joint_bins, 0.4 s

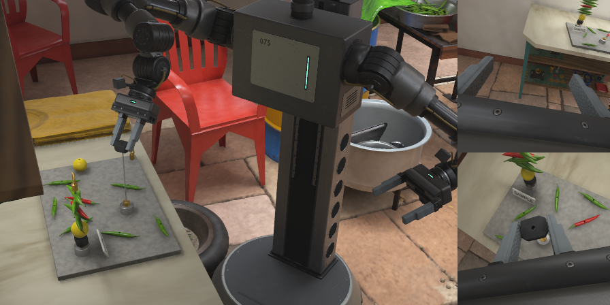R joints 117 30 -111 119 -65 -24 -10, 601 -180 222, 66 8 -74, 12 -99 0, 37. L joints -32 50 60 128 -59 14 -113, 396 459 197, 80 -52 -30, -55 -83 -5, 110. Torso joints 675. Camera 1588 829 1040, -70 -49 -52, -58 81 2

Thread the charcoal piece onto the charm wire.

124 122 120 128 129 120 140 72 128 128 128 128 128 128 129 255 127
